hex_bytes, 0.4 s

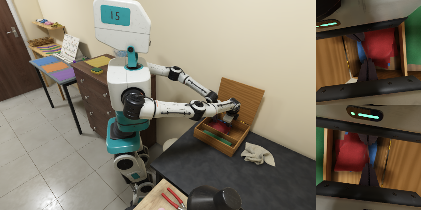R 495 837 945, 21 92 33, 62 -39 68, 2. L 417 839 998, 32 92 24, -62 40 -67, 3. Base. Camera 883, 0 58 82, 100 0 0

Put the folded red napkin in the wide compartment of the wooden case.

80380881E7E27FE7F9FFF8057FE80E817800802FE2800800800
